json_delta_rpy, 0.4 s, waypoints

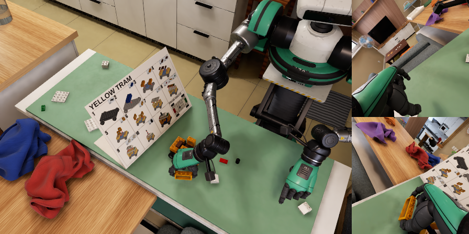R 678 -197 57, 1 0 -100, 47 -88 0, 40, tips 15 7 125, 16 79 125, 6 44 64, -10 41 57, -22 41 52. L 581 136 142, 1 -1 -100, -100 0 -1, 48, tips 15 -4 124, 15 -89 125, 6 -44 74, -10 -41 66, -22 -39 59. Base. Camera 1104 48 1017, -52 -34 -78, -54 84 0

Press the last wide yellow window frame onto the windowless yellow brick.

{"right": {"position": {"x": 0.6, "y": 0.6, "z": 1.9}, "rotation": {"roll": 0.0, "pitch": 0.1, "yaw": 0.0}, "grip": 0.26, "thumb": {"thumb_x": 1.3, "thumb_y": 24.3, "thumb_z": -2.7}, "index": {"index_x": 2.0, "index_y": -22.6, "index_z": -4.7}, "middle": {"middle_x": 0.0, "middle_y": 0.8, "middle_z": -0.5}, "ring": {"ring_x": -0.5, "ring_y": 1.1, "ring_z": -0.9}, "little": {"little_x": 0.0, "little_y": 1.1, "little_z": -1.0}}, "left": {"position": {"x": 0.0, "y": -0.1, "z": 0.0}, "thumb": {"thumb_x": 0.1, "thumb_y": -0.1, "thumb_z": 0.0}, "index": {"index_x": 0.0, "index_y": -0.1, "index_z": 0.0}, "middle": {"middle_x": 0.0, "middle_y": -0.1, "middle_z": -0.6}, "ring": {"ring_x": 0.0, "ring_y": 0.6, "ring_z": 0.6}, "little": {"little_x": 0.1, "little_y": 0.6, "little_z": 0.2}}, "base": {"forward": 0.0, "left": 0.1, "turn_left": 0.0}}
